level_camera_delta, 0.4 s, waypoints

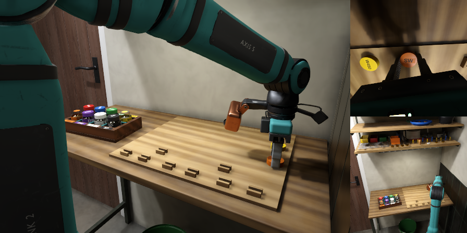R 264 307 542, 0 100 0, -36 0 -93, 41. Camera 331, -1 31 95, 100 2 0

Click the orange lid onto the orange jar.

R485428508500500500490
